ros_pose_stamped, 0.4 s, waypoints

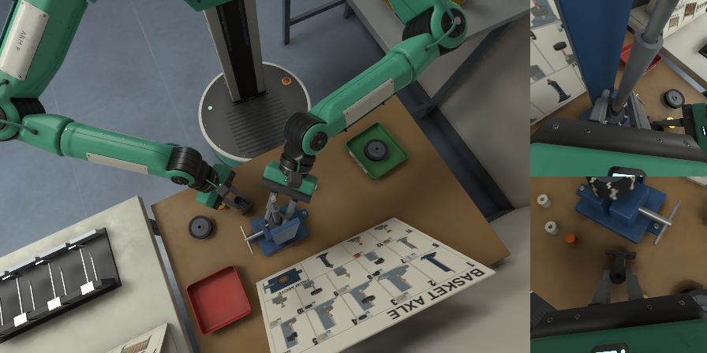R 551 -188 24, 38 38 -85, 71 -70 1, 22. L 655 -104 159, 56 -53 -64, -68 -73 0, 31. Base. Camera 757 -125 812, -30 4 -95, 34 94 -7
right_pose: {position: {x: 0.5507, y: -0.1878, z: 0.0241}, orientation: {x: -0.886, y: -0.371, z: -0.258, w: 0.104}}
right_gripper: {position: 0.0223}
left_pose: {position: {x: 0.6551, y: -0.1040, z: 0.1592}, orientation: {x: 0.843, y: -0.331, z: 0.394, w: 0.157}}
left_gripper: {position: 0.0314}
base: {forward: 0.0000, left: 0.0000, turn_left: 0.000}

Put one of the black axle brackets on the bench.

right_pose: {position: {x: 0.5504, y: -0.1876, z: 0.0181}, orientation: {x: -0.886, y: -0.371, z: -0.258, w: 0.103}}
right_gripper: {position: 0.0127}
left_pose: {position: {x: 0.6549, y: -0.1038, z: 0.1593}, orientation: {x: 0.843, y: -0.331, z: 0.394, w: 0.157}}
